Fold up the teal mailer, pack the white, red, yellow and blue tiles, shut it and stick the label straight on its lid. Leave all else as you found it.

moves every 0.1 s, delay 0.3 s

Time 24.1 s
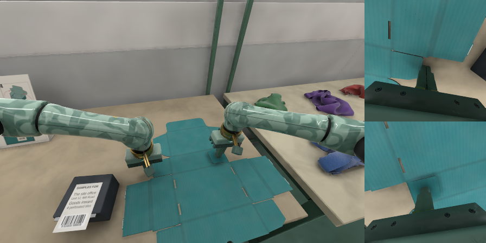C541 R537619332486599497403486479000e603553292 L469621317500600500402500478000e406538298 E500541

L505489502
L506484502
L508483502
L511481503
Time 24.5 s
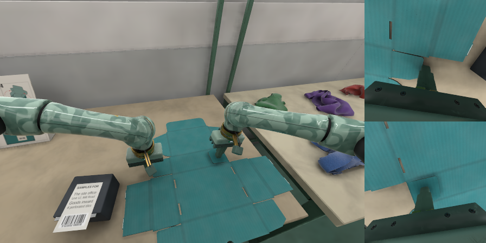C541 R538619332486599497403486479000e603553292 L470619317499600500402499478000e407536298 E500541

L514479504
L518480505
L522483505
L527490507
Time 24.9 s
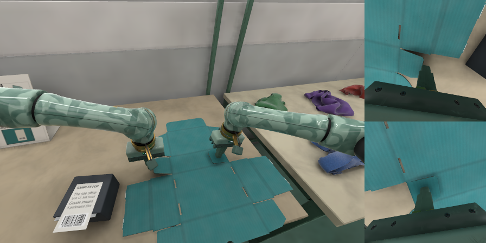C541 R538619332486599497403486479000e603553292 L473610318499600500402499478000e409531299 E500541

L532498508
L532506508501500496500
L530510507502500492500
L527515507502501490500
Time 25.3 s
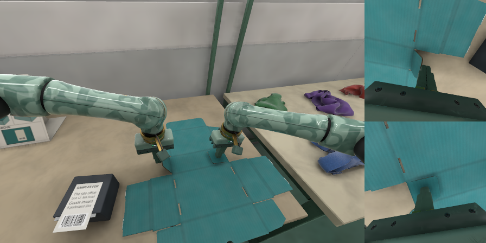C541 R537619332486599497403486478000e603553292 L483606320500600500402500478000e417528302 E500541

L525519507502501491500
L519524505502500494500
R500510499 L513524504
R500505499 L506518502
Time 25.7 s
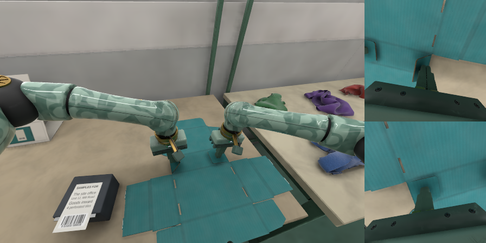C541 R537619332486599497403486479000e603553292 L494611323511599502403511479000e422535304 E500541

R500498499
R502488499 L498492500
R505478499 L496481498
R510475495 L493475493
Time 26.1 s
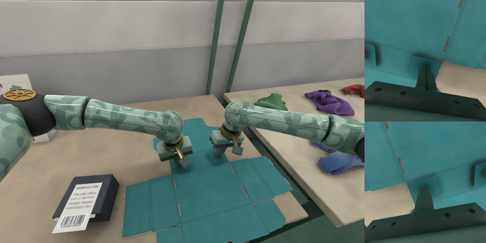C541 R537619331486599496403486479000e603552291 L498618323513599503403514478000e425540304 E500541

R515479490500500499500 L490477487
R518486479500500495500 L492484474499500504500
R519494470501500492540 L495493464498500508540
R519501472502500491540 L494500465497500510540
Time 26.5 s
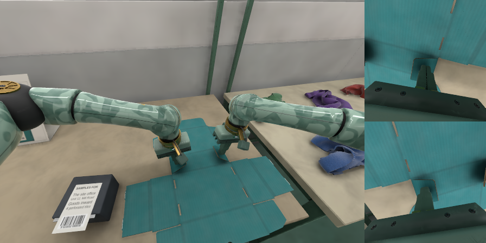C541 R541610330487599497403487479000e607547289 L495609320513599504403514479000e420534303 E500541

R518504481502500492540 L491504473497500509532
R511504491500500495513 L493504485
L496502494499500502500
hold
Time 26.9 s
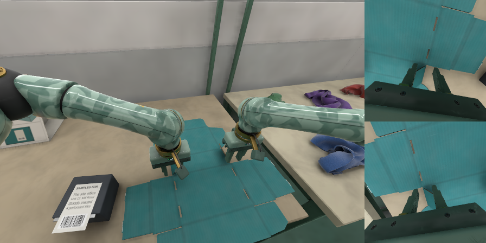C541 R549609319498600500402498479043e613544285 L492608308502600501402502478046e424528303 E500541

hold
hold
hold
hold
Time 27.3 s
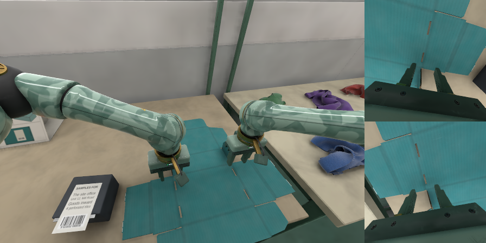C541 R550609319500600499402499479047e613544285 L491609306500600500402500478046e424528303 E500541

hold
L501500499
hold
hold
hold
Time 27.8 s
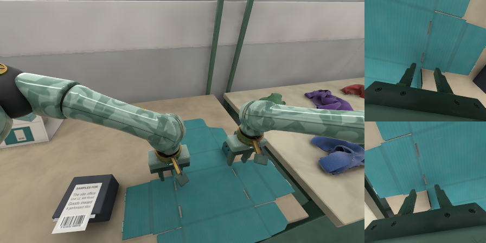C541 R550610319500600499402499478047e613544285 L491609306500600500402500478046e424528303 E500541

R498500510500500500496 L499500510500500500497
R496501521500500500493 L498501522
R495501527 L497502528500500500495
R495501525 L497502526
R497500515501500500500 L498500516
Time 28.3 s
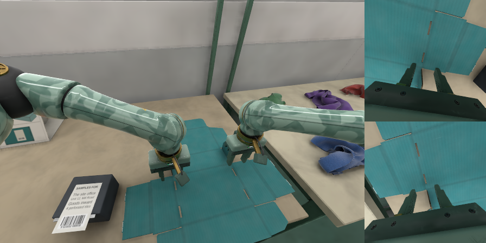C541 R549610322500600499402499478040e611544287 L491609309500600500402500478043e424529303 E500541

hold
hold
R500499499500500500460 L500500499501500500460
R500500500500500500500
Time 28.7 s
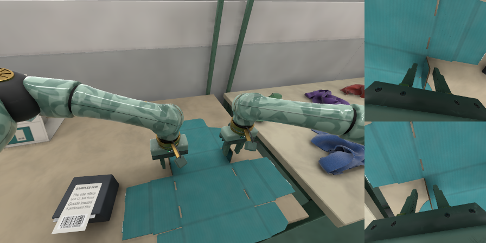C541 R548610330500600499402500478040e607545289 L490609317500600500402500479040e424530303 E500541

L500500499500500500500
hold
R501499500 L499499499
R501497500 L499497499
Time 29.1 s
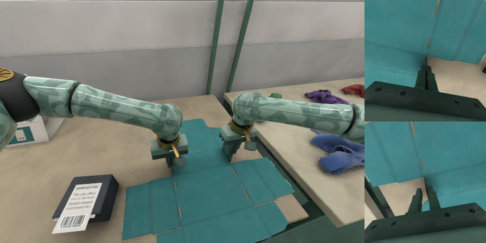C541 R548610330500600499402499478003e607545289 L490610318500600501402500478002e424530303 E500541

R501495501 L499495501
R500496505501502499500 L499496507500501501500
R500498511501503499500 L498498515500502501500
R500499515500503499500 L497500521500503500500
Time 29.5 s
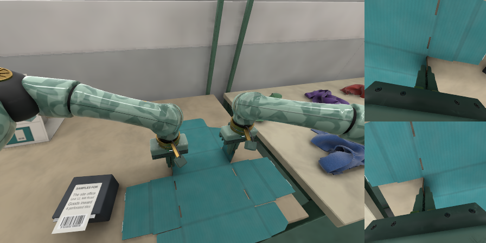C541 R548609330499600499402499478002e607544289 L490609318501600501402501478002e424530303 E500541

R500499518500504500500 L497500525500504500500
R499499520501505500500 L497499529500505501500
R499499522501505499500 L497499531500505501500
R499499524501505499500 L497500534500505501500
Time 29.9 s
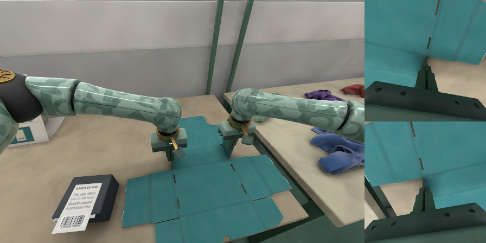C541 R547609336499600498402499482002e604544292 L489608326501600500402501483002e424532303 E500541

R499499525501506500500 L497500535500505500500
R498500525501506500500 L496499537501506500500
R496499525501506500500 L495499536501506500500
R492499523501505499500 L491499534501505501500
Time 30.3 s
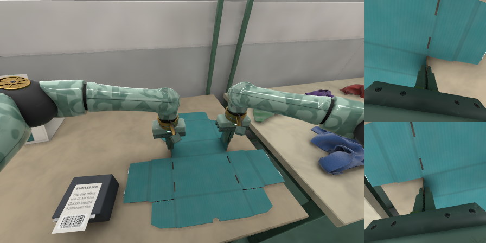C541 R547609346499600498401499490002e598545295 L488608340500600500400500490002e429535304 E500541

R487499521501505499500 L487499530501504501500
R483500517 L483498525501503500500
R480499513501503500500 L479499519501502500500
R479499510 L479499515501502501500
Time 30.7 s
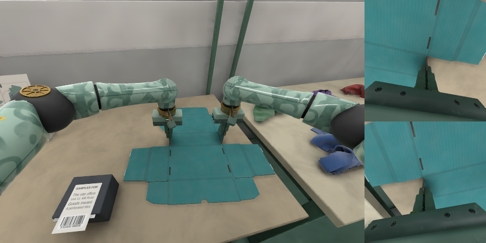C541 R543609356500600499400500497002e588545300 L484608354500600500400500497002e434540305 E500541

R480500508500502500500 L480499512
R483502507 L483501510500501500500
R486503506500501500524 L486503508500501500524
R492502503 L492502504
